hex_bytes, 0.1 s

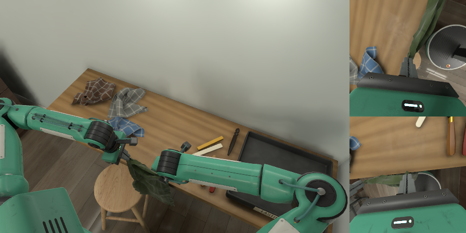R -24 844 359, -6 96 27, 89 18 -42, 2. L -187 847 432, 25 96 11, -24 17 -96, 2. Base. Camera 927, 0 80 60, 100 0 0

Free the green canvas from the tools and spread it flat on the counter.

86B81B8987E27FB7F8FFF7FA78A89C800800800FFF800800800
